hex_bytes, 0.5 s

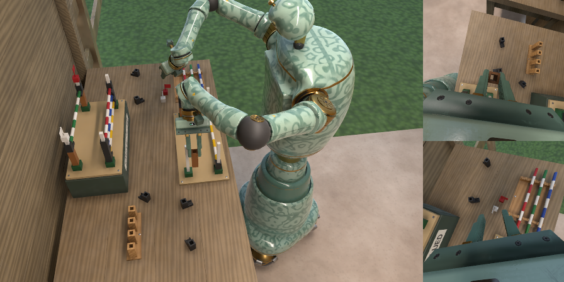R -192 991 1304, -37 81 45, 77 0 63, 38. L -56 933 797, 5 86 -50, -100 0 -10, 21. Base. Camera 1188, 0 74 67, 100 0 0

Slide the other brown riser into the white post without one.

BDA8ACC7799C8795DBA7E38992351382A8097AAE0E800800800
